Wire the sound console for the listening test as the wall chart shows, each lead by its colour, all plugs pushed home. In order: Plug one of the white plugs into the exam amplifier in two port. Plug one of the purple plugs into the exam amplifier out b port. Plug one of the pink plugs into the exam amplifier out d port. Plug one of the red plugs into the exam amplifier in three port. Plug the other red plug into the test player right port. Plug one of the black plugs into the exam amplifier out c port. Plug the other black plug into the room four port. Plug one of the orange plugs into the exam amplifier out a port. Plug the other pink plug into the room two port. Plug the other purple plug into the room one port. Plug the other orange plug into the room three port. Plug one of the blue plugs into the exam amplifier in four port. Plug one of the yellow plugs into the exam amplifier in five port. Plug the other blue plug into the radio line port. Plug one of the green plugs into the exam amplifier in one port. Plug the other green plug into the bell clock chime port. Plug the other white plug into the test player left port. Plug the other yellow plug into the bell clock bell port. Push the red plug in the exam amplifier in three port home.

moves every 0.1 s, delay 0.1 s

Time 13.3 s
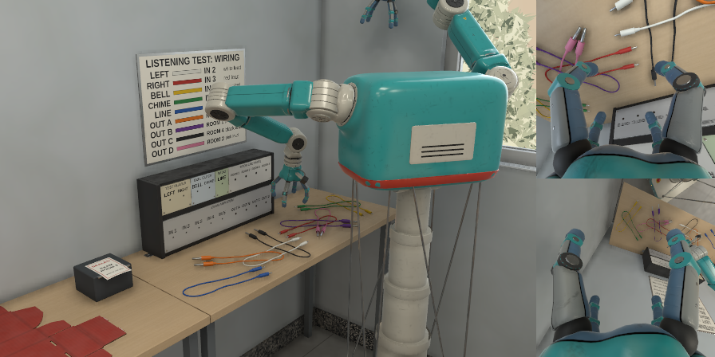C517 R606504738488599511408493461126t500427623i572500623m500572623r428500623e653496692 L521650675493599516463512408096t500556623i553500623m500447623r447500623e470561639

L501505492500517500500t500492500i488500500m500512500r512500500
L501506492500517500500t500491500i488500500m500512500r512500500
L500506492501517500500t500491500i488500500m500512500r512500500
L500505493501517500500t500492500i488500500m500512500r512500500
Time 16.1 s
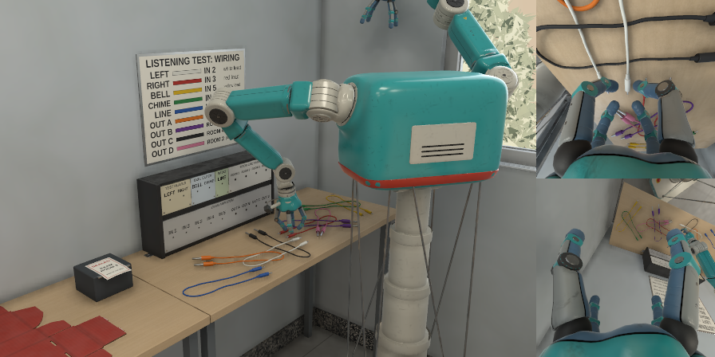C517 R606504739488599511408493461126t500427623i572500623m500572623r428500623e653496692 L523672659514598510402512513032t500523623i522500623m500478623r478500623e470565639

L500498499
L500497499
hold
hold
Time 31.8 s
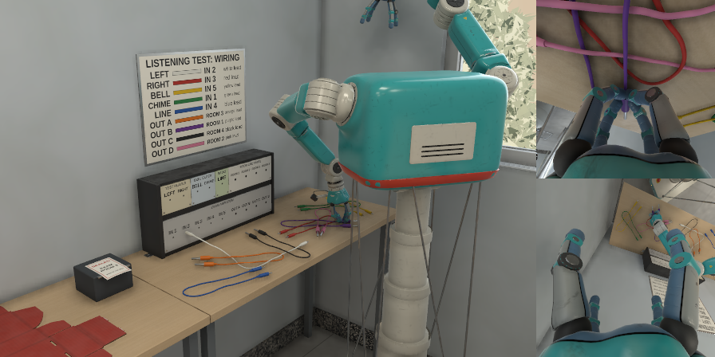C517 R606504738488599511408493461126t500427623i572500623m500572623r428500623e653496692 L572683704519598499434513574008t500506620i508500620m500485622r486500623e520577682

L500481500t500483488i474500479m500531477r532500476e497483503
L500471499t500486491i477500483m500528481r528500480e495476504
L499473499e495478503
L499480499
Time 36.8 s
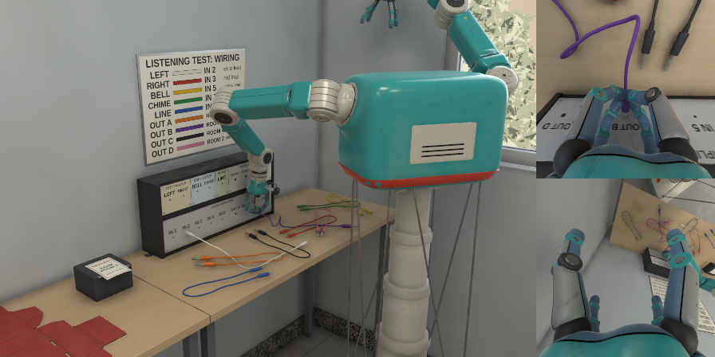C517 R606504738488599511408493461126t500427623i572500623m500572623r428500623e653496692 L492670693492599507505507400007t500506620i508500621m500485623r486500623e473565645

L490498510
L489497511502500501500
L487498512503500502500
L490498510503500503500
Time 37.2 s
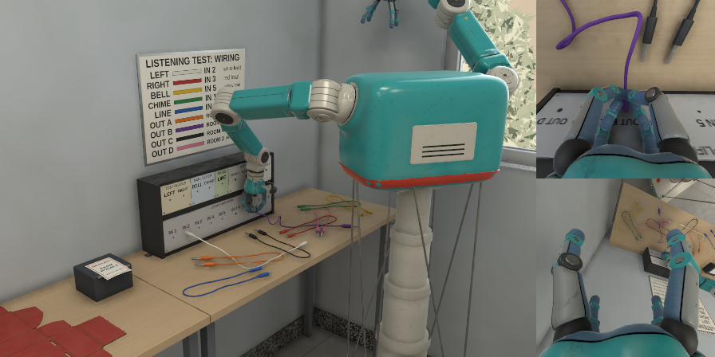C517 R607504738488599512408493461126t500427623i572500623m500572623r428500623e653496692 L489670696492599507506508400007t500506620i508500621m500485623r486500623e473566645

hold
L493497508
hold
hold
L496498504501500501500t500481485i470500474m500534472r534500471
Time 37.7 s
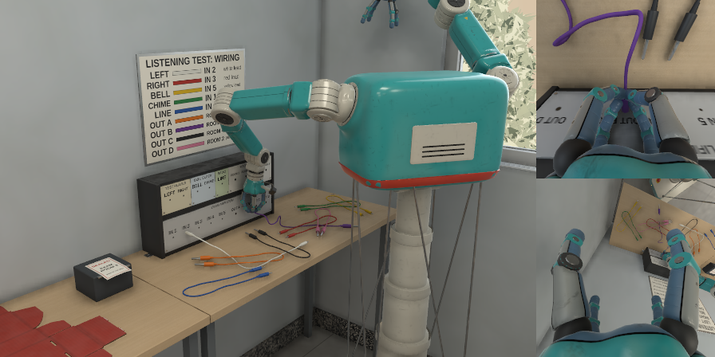C517 R607504738488599512408493461126t500427623i572500623m500572623r428500623e653496692 L489670696491599508505508400007t500506620i508500621m500485623r486500623e473566646

L500498501500500500500t500492494i484500488m500522486r522500486
L500498500t500506501i502500499m500505497r504500497
Lt500512503i509500502m500498500r496500500
Lt500513504i511500503m500497501
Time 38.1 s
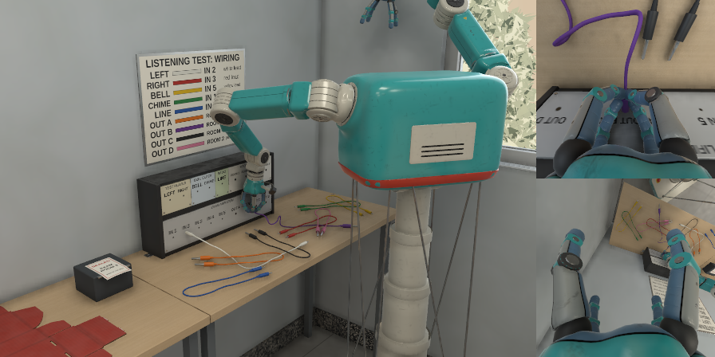C517 R606504739488599511408493461126t500427623i572500623m500572623r428500623e653496692 L489670696491599508505508400008t500506620i508500621m500485623r486500623e473566645

Lt500512503i511500503r496500500
L500499500i508500501m500494500r494500500
L501495498t500505500i506500500m500491500r491500500
L504491496500502500500t500502500m500491500r490500501
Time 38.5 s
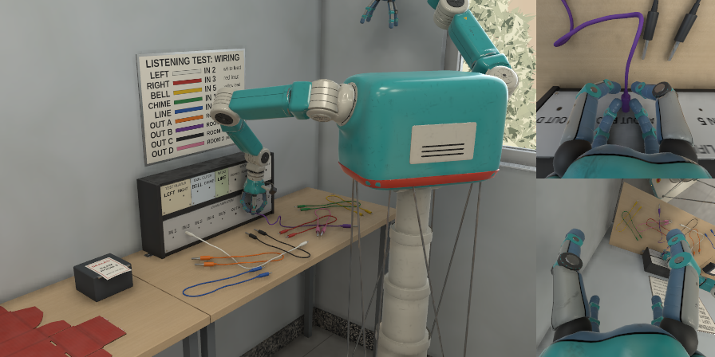C517 R606504738488599511408493461126t500427623i572500623m500572623r428500623e653496692 L489670696491599508505509400023t500519623i518500623m500483623r484500623e473566645

L511485493500510500500i502500500m500493500r492500501e497486497
L518481490500521500500m500499500r496500501
L521485492500532501500m500502500r501500500
L521492494500540501500r503500500
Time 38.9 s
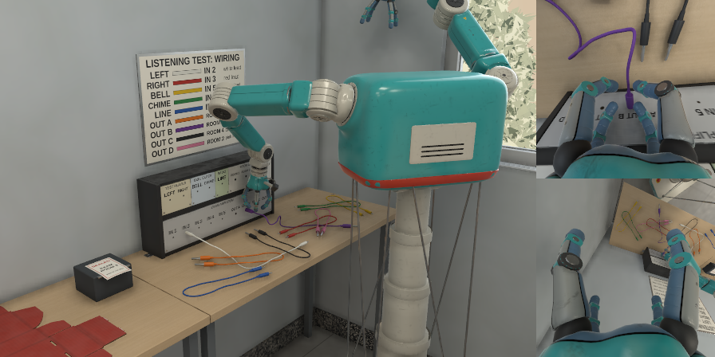C517 R606505739488599511408493461126t500427623i572500623m500572623r428500623e653496692 L493664694492599510489509401035t500522623i522500623m500474623r474500623e472561644

L522496496500543500500m500502500
L522497497501544500500e503494506
L521499497501544500500e505494510
L520499498501544500500r501500500
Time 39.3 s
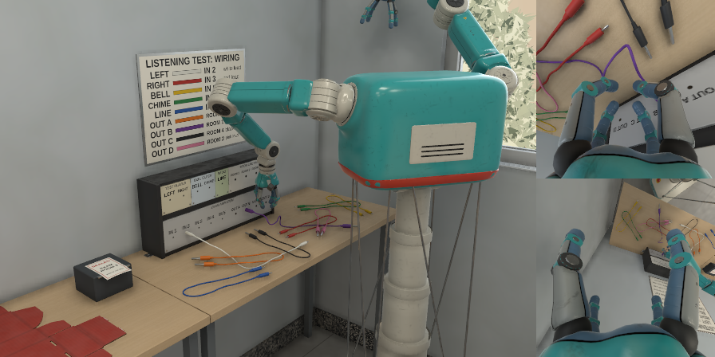C517 R606504739488599511408493461126t500427623i572500623m500572623r428500623e653496692 L503662692499599514433510426032t500522623i522500623m500477623r476500623e472558645

L520499498501544500500
L520498498501545500500
L521498497500545500500
L521498498501544500500
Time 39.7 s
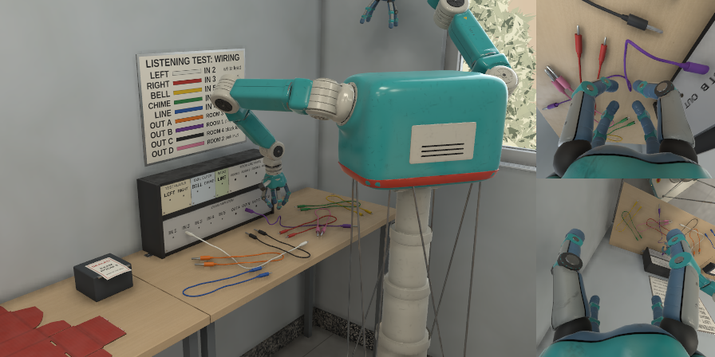C517 R606504739488599511408493461126t500427623i572500623m500572623r428500623e653496692 L512662692509599512402511484032t500522623i522500623m500477623r477500623e475556649

L520499499501544500500e511496518
L520499498500544500500e513496519
L521498498500544500500e513498518
L521499498500545500500e512502516
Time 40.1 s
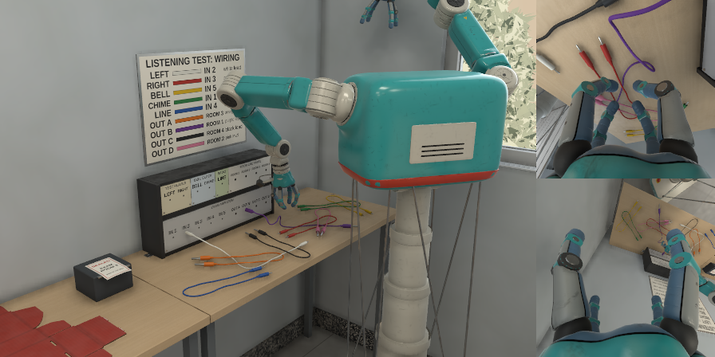C517 R606504738488599511408493461126t500427623i572500623m500572623r428500623e654496692 L521662691515599504413512548032t500522623i522500623m500477623r477500623e479554656

L521499498500545500500e514502517
L521499498500544500500e515502517
L521498498500544500500e517503517
L522498498500545500500e517504517
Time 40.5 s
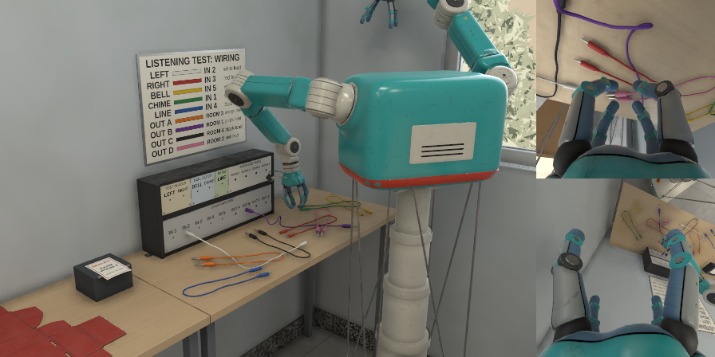C517 R606504739488599511408493461126t500427623i572500623m500572623r428500623e653496692 L530662690515599493462512592032t500522623i522500623m500477623r477500623e485555664

L522499498500545500500e519505517
L522501498499544500500e522507518
L521504498499544500500e525507519
L521509498499543500500
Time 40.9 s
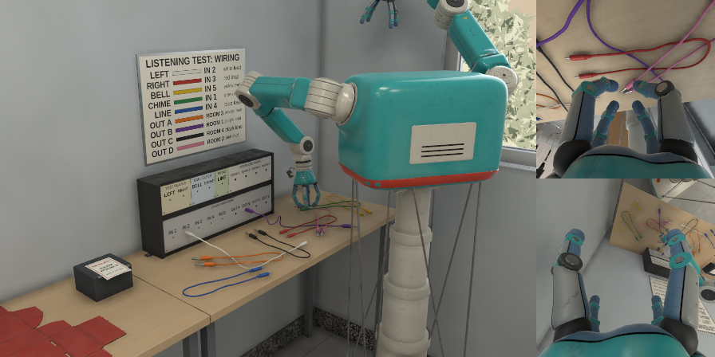C517 R606504739488599511408493461126t500427623i572500623m500572623r428500623e653496692 L539662689508598484527513595032t500522623i522500623m500477623r477500623e494557671

L519516498500539500500
L516521498500532500500
L509519498500519500500
L503513499
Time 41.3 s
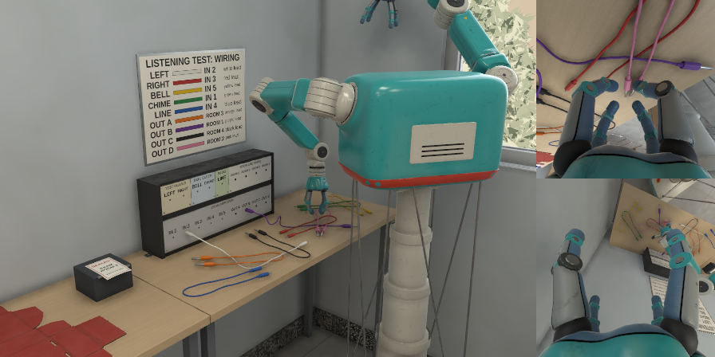C517 R606504739488599511408493461126t500427623i572500623m500572623r428500623e653496692 L546668689500598481572513569032t500522623i522500623m500477623r477500623e504563678

L500506499
hold
hold
hold
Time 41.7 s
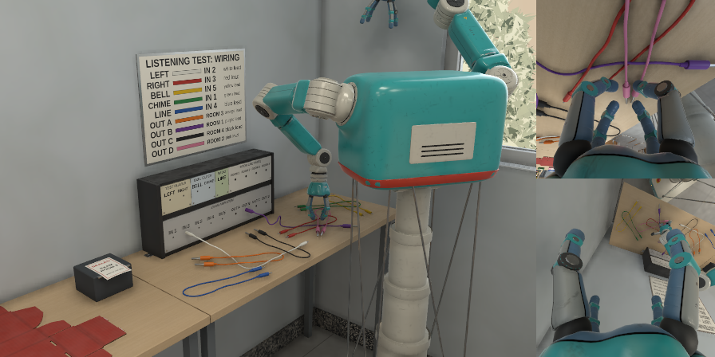C517 R606504739488599511408493461126t500427623i572500623m500572623r428500623e653496692 L548673689498598481579513560032t500522623i522500623m500477623r477500623e506567678

L500502498t500495500i495500500m500505500r505500500
L500506497
L500513496t500499500i499500500m500501500r501500500
L500517496t500492497i490500496m500511496r511500496e505513500
L500516497t500499500i499500500m500502500r501500500e507512501
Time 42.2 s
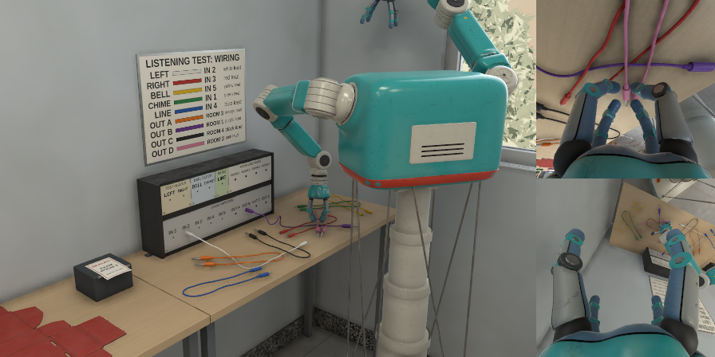C517 R606504739488599511408493461126t500427623i572500623m500572623r428500623e653496692 L548677688498598481578513561024t500518623i519500623m500481623r481500623e507569678

L501512498r501500500
L500508496
L499503495
L500501497
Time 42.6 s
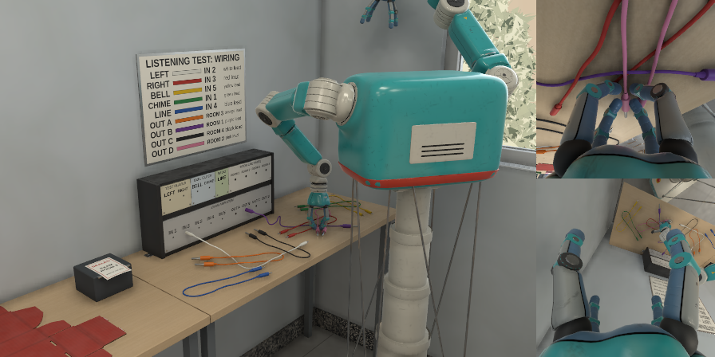C517 R606504739488599511408493461126t500427623i572500623m500572623r428500623e653496692 L548683687498598481578514561020t500517623i517500623m500483623r483500623e508573678

Lm500499500r499500501
L500501499t500501500
hold
hold
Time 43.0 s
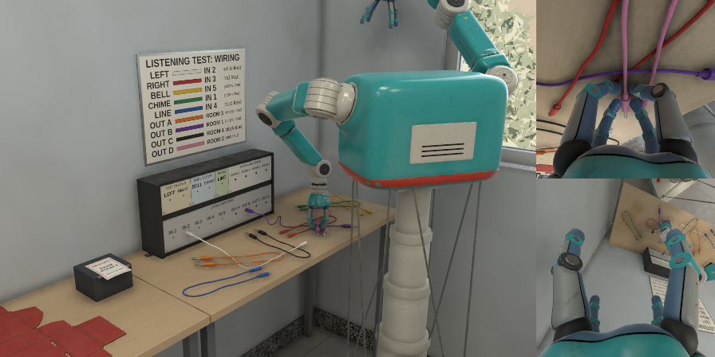C517 R606504739488599511408493461126t500427623i572500623m500572623r428500623e653496692 L548683686498598481578513561021t500516623i517500623m500482623r482500623e508574678

L499500497t500497500i496500500r506500499
L499500495
L499500495t500496500i496500500r501500499
Lt500497501i496500501r499500500
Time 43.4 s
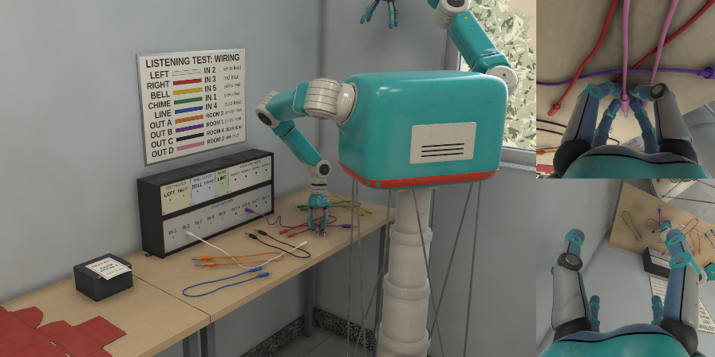C517 R606504739488599511408493461126t500427623i572500623m500572623r428500623e653496692 L548683686498598482578513561020t500515623i516500623m500482623r484500623e508573678

Lt500497501i496500501
Lt500496500i496500500
Lt500495500
Lt500490494i484500491m500516493r517500492
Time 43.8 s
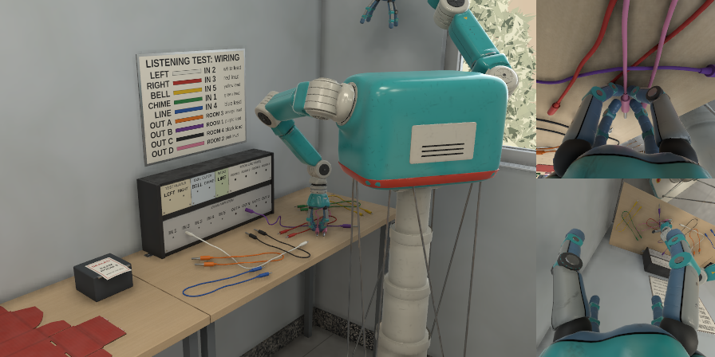C517 R606504739488599511408493461126t500427623i572500623m500572623r428500623e653496692 L547683685498598482578513561016t500511623i512500624m500482623r483500624e508573678

Lt500480486i470500478m500530481r531500480
Lt500473477i462500464m500538468r539500467
Lt500476481i465500469m500534473r535500472
Lt500476481i465500469m500535472r535500471
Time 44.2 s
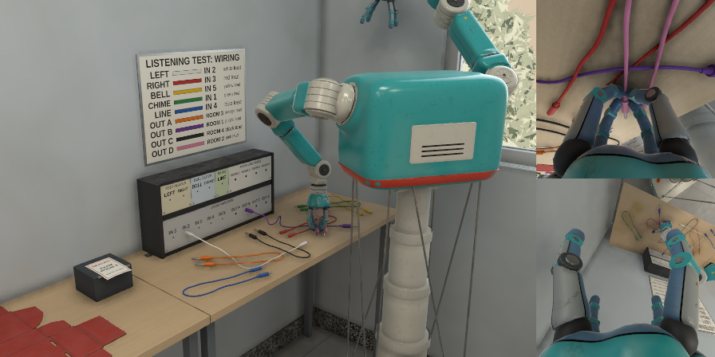C517 R606504739488599511408493461126t500427623i572500623m500572623r428500623e653496692 L547683685498598481578513561010t500508622i510500622m500485622r487500622e508574678

Lt500475480i464500467m500536470r536500469
L501499499
L501496499
L501492500
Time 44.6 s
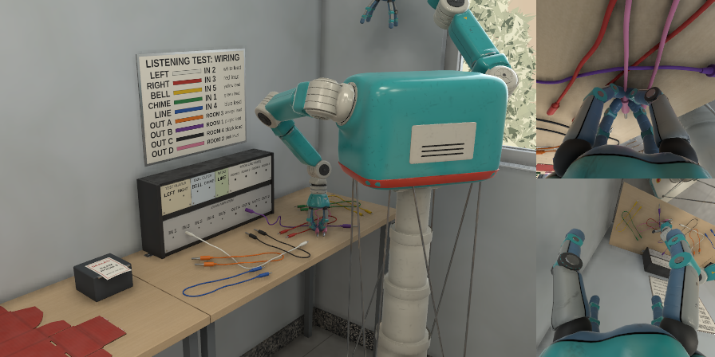C517 R606504739488599511408493461126t500427623i572500623m500572623r428500623e653496692 L547683685498598481578514561009t500508622i509500622m500485622r487500622e508574678

L500481501t500480485i469500475m500531478r531500477
L500472502t500482488i472500479m500527482r527500481
L500474502
L500481501
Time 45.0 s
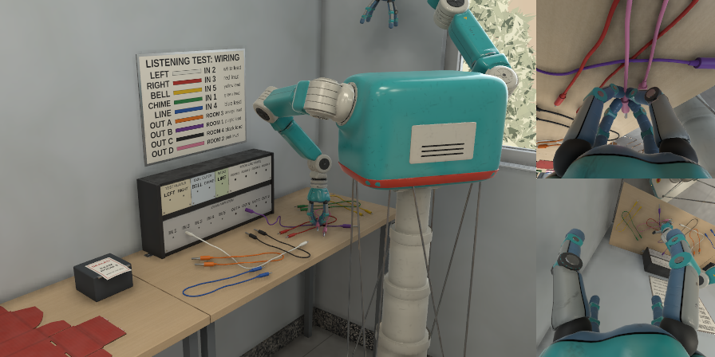C517 R606504739488599511408493461126t500427623i572500623m500572623r428500623e653496692 L548676686498598481578513561010t500508622i510500622m500485622r487500622e506568678

L501489500
L500495500
hold
hold
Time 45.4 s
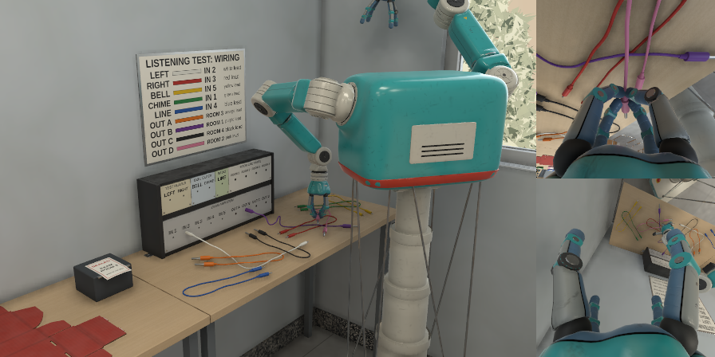C517 R606504739488599511408493461126t500427623i572500623m500572623r428500623e653496692 L548671686498598481578513561010t500508622i510500622m500485622r487500622e505564678

hold
L499495500500494500500
L497490501499486500500e493493497
L495484502499475500500e489488495
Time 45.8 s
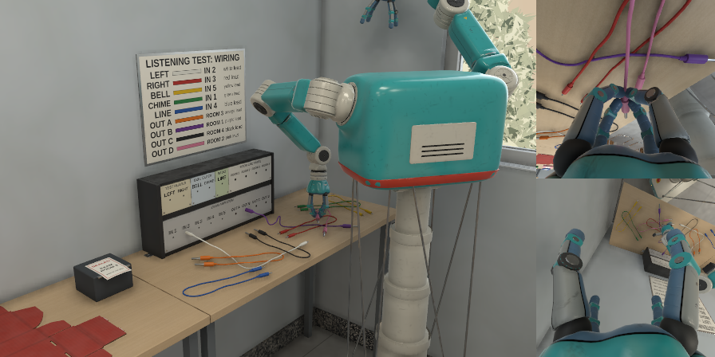C517 R606504739488599511408493461126t500427623i572500623m500572623r428500623e653496692 L547670686499598481574514565010t500508622i510500622m500485622r487500622e504564678

L492480504500465500500e483486491
L491482505500460499500e479488487
L490487505499458499500e479492486
L491492505499457499500e482494487
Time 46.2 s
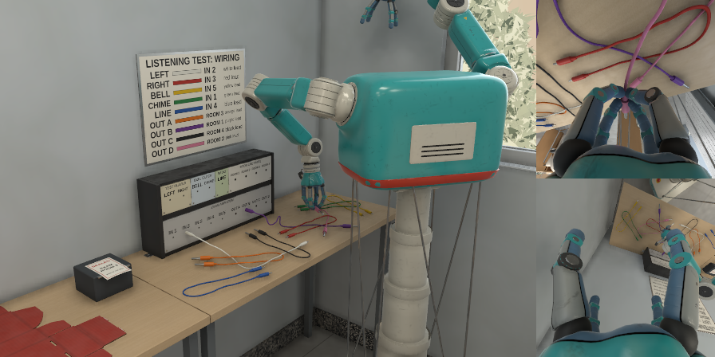C517 R606504739488599511408493461126t500427623i572500623m500572623r428500623e653496692 L544663689509598482531514594010t500508622i510500622m500485622r487500622e497559674

L491496504499457499500e485497488
L490498505500457499500e487499489
L490499505500457499500e487497489
L491499504500457499500
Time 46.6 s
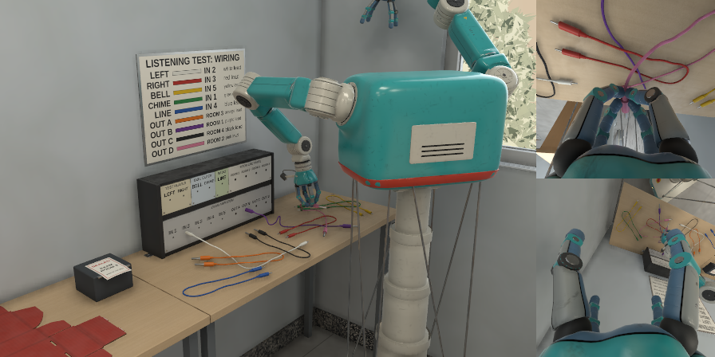C517 R606504739488599511408493461126t500427623i572500623m500572623r428500623e653496692 L540662691519598491468515594010t500508622i510500622m500485622r487500622e490557669

L491499504500457499500
L491499504500457499500
L491498504500457499500
L492498504500456499500
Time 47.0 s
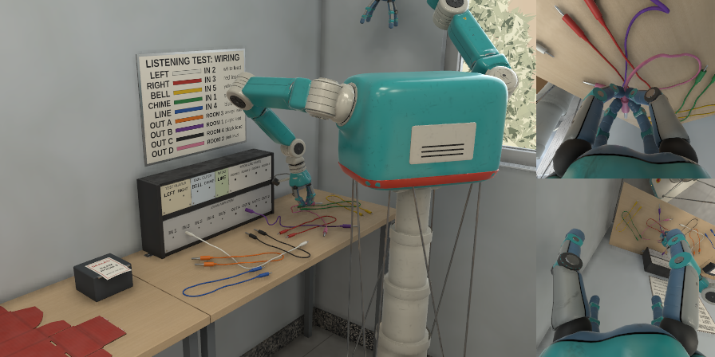C517 R606504739488599511408493461126t500427623i572500623m500572623r428500623e653496692 L536662694522598505418515555010t500508622i510500623m500485622r487500622e486556664

L492499504500456499500
L492499504500457499500
L492499504500457499500
L492499505501456499500
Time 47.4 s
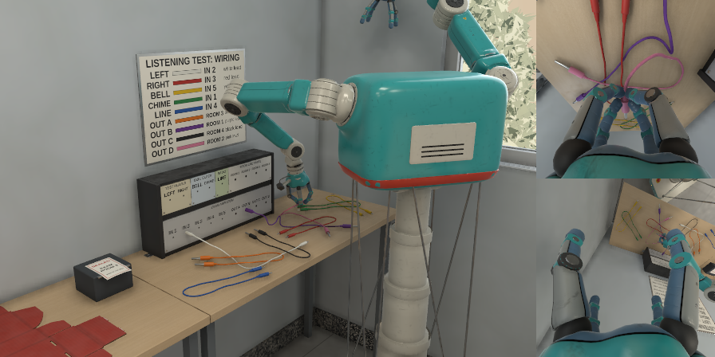C517 R606504739488599511408493461126t500427623i572500623m500572623r428500623e653496692 L532662696515597517401516495010t500508622i510500623m500485622r487500622e481561658

L492499505501456499500
L492499505501456499500e499515495
L493500505501456499500e502514499
L493502505501457500500
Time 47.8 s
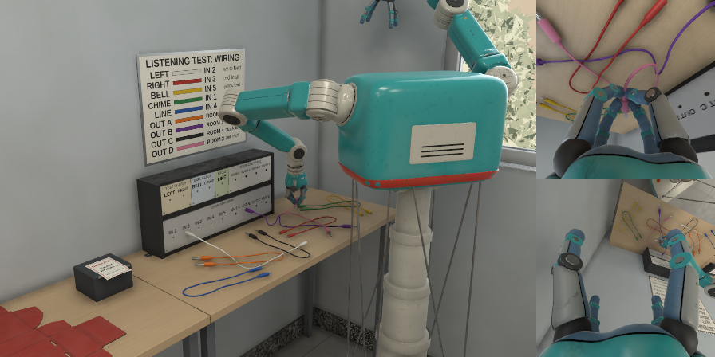C517 R606504738488599511408493461126t500427623i572500623m500572623r428500623e653496692 L528662699502597524425517436009t500508622i510500623m500485622r487500622e479568654

L492505505500457500500
L491509506500456500500
L490513507501458500500
L487513511501470500500
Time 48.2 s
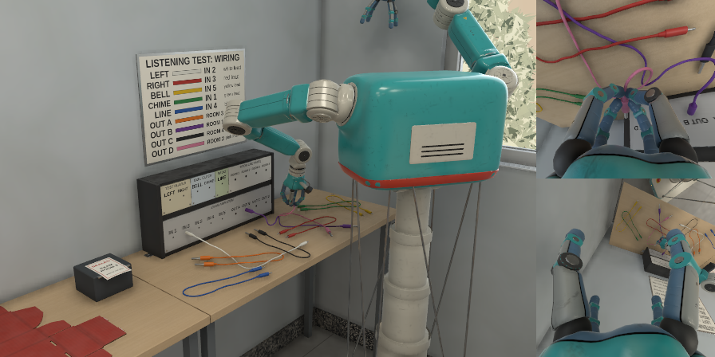C517 R606504739488599511408493461126t500427623i572500623m500572623r428500623e653496692 L524665701488597521472517406009t500508622i510500623m500485622r487500622e481576655

L484511514501483500500e506507504
L487507512500493500500
L492502507
L497500503
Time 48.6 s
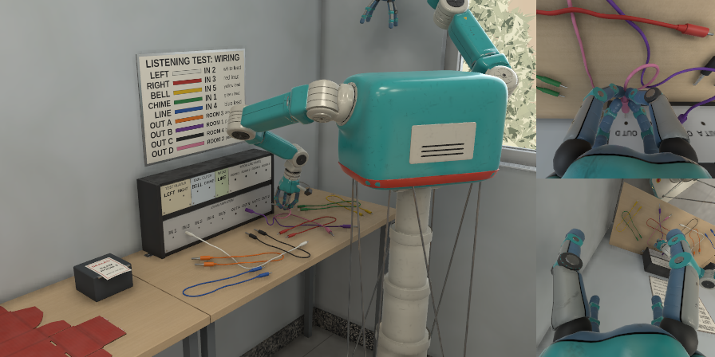C517 R606504739488599511408493461126t500427623i572500623m500572623r428500623e653496692 L518670706481597517502518402009t500507622i510500623m500485622r487500622e484580656

hold
hold
hold
L497498501
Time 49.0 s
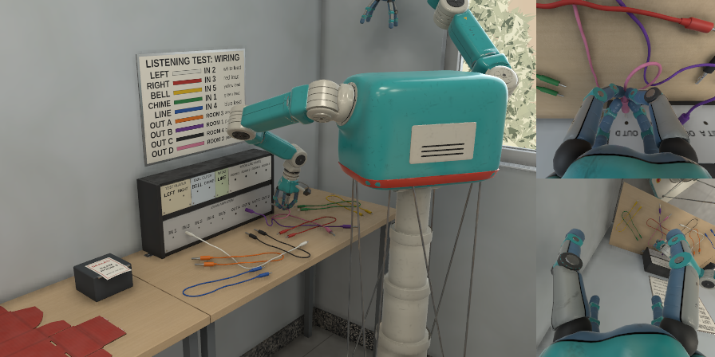C517 R606504739488599511408493461126t500427623i572500623m500572623r428500623e653496692 L517671707481597517502518402009t500507622i510500623m500485622r487500622e484580656

L494498503
L491498506501501500500
L490498508
L490498508500501500500
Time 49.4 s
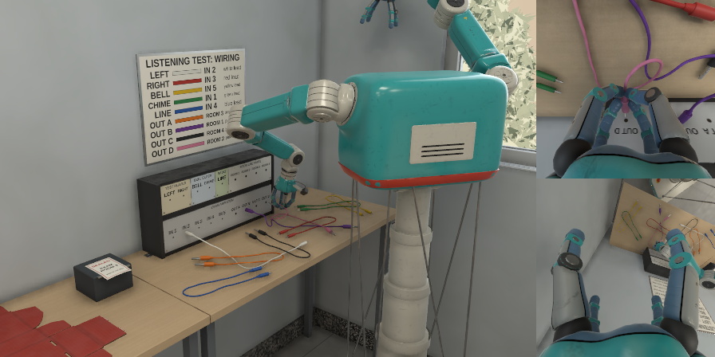C517 R606504739488599511408493461126t500427623i572500623m500572623r428500623e653496692 L514670709482597518501518402009t500507622i510500623m500485622r487500622e483580656

L492498507
L494499505
L496499503
hold
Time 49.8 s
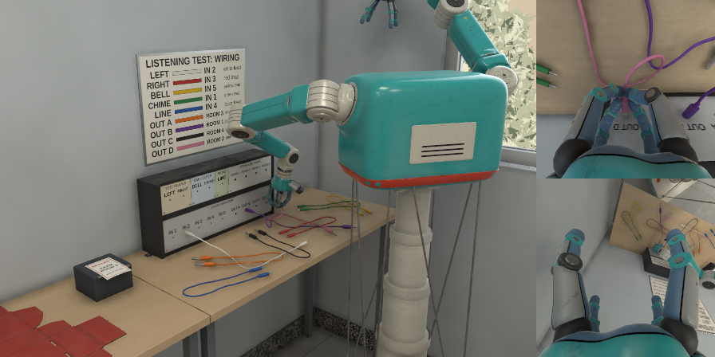C517 R606504739488599511408493461126t500427623i572500623m500572623r428500623e653496692 L511670712482597518501518402009t500507622i510500623m500485622r487500622e483579656

L500498500
hold
hold
L498499501
L496499503
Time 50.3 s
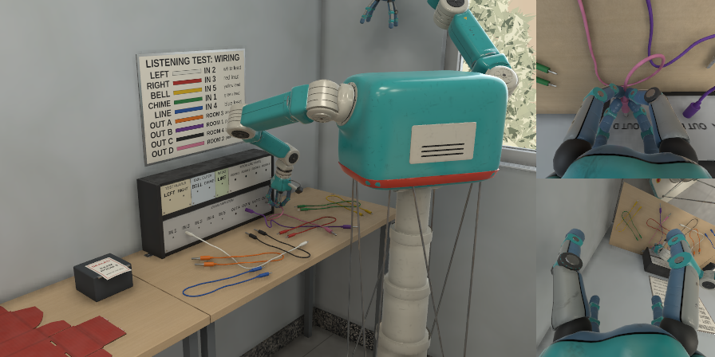C517 R606504739488599511408493461126t500427623i572500623m500572623r428500623e653496692 L511670713482597518500518402009t500507622i510500623m500485622r487500622e483579656

L493498506
L490497508t500480485i468500475m500531478r531500477
L489498509t500477482i465500470m500534474r534500473
L488498510502500502500t500475480i463500466m500536470r536500469
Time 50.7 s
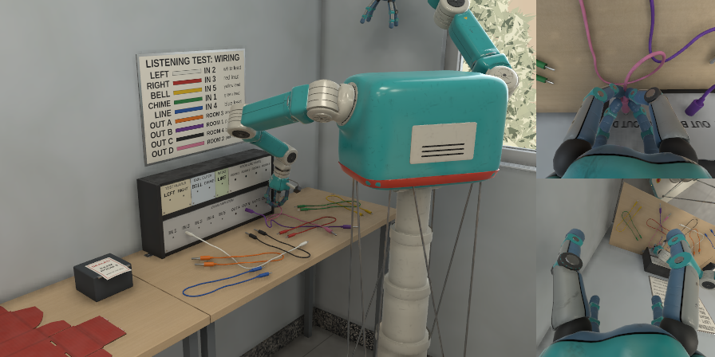C517 R606504738488599511408493461126t500427623i572500623m500572623r428500623e653496692 L509670714482597517501518402009t500507622i510500623m500485622r487500622e484579657

L487498511503500503500
L489499509503500503500
L492498506
hold
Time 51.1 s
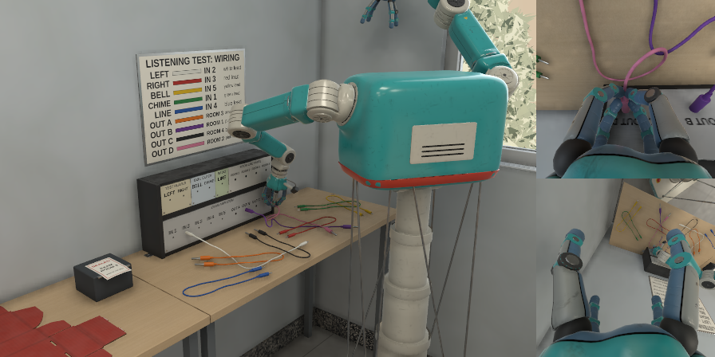C517 R606504738488599512408493461126t500427623i572500623m500572623r428500623e653496692 L507671716481596519500519402009t500507622i510500623m500485622r487500622e484579657

hold
hold
L496498503501500501500t500478483i466500470m500534474r533500473
L500498500500500500500t500490492i480500486m500522487r521500487
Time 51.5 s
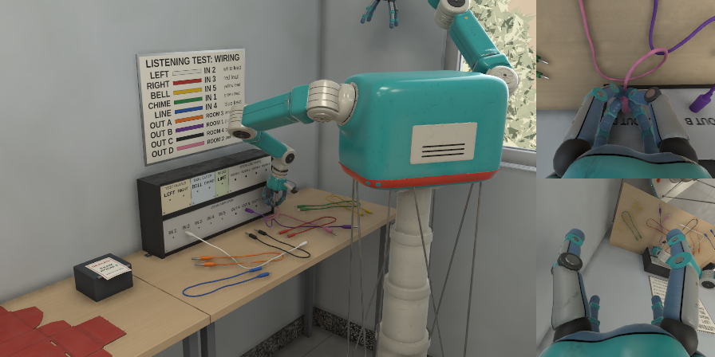C517 R607504738488599512408493461126t500427623i572500623m500572623r428500623e653496692 L507671716481596519500520402009t500507622i510500623m500485622r487500622e484580657

L500498499t500504499i499500497m500505498r503500498
Lt500510502i507500501m500498501r496500501
L500499499t500510502i508500501m500497501r496500501
Lt500508502i507500501r496500501
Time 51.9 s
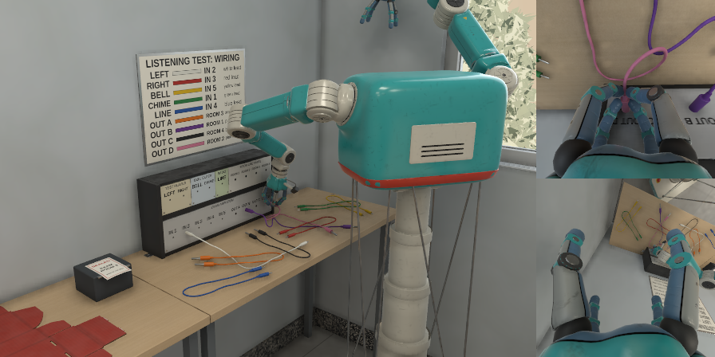C517 R606504739488599511408493461126t500427623i572500623m500572623r428500623e653496692 L507671716481596519500520402014t500511621i512500622m500484623r485500622e484579657

Lt500503501r497500501
L500499499t500505500i506500500m500494500r492500500
L502495497m500493500r494500500
L506489493500499500500i503500500m500494500r496500500
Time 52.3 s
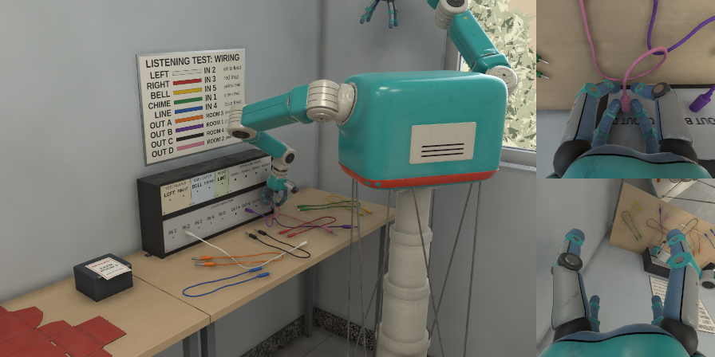C517 R606505739488599511408493461126t500427623i572500623m500572623r428500623e653496692 L507671716481596519500520402025t500519624i519500623m500481623r481500623e484579657

L512482487500495500500m500498500r499500500e495490498
L515480480500487499500e495490498
L516484472499474498500m500501500
L515490468498463498500m500501500
